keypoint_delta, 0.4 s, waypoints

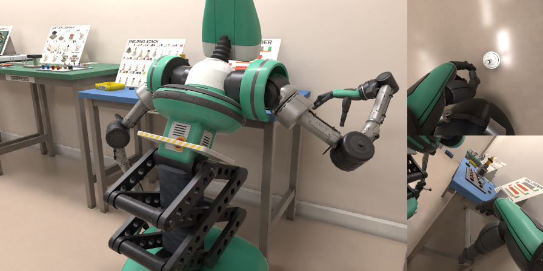R 468 301 1210, -34 90 26, -72 -43 55, 96, tips 15 -12 123, 21 106 124, 4 106 125, -13 107 122, -28 104 102. L -250 925 1321, 61 79 -7, 79 -61 4, 0, tips 33 -78 95, 29 -110 122, 5 -40 64, -9 -38 58, -22 -38 54. Base. Camera 1049, 0 30 95, 100 1 0

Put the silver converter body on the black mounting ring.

R500500500t500500500i500500500m500500500r500500500 L502488504483515508481511506t500500501i500500500m500500500r500500500l500500500 B500500500
